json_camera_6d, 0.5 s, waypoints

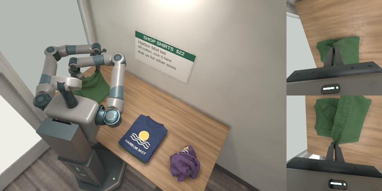R -563 -100 1468, -17 54 82, 81 56 -20, 6. L -429 -247 1591, -17 54 82, 80 57 -20, 7. Base. Camera 1319, 4 -63 -78
{"right": {"position": [-0.563, -0.100, 1.468], "rotation": [0.567, -0.627, 0.534, 0.805, 0.558, -0.200], "gripper": 0.006}, "left": {"position": [-0.429, -0.247, 1.591], "rotation": [0.575, -0.624, 0.530, 0.799, 0.566, -0.201], "gripper": 0.007}, "base": [0.000, 0.000, 0.000]}

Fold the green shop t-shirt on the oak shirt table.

{"right": {"position": [-0.625, -0.083, 1.554], "rotation": [0.568, -0.628, 0.532, 0.782, 0.613, -0.111], "gripper": 0.006}, "left": {"position": [-0.492, -0.229, 1.677], "rotation": [0.575, -0.627, 0.526, 0.778, 0.618, -0.114], "gripper": 0.005}, "base": [0.000, -0.001, 0.000]}
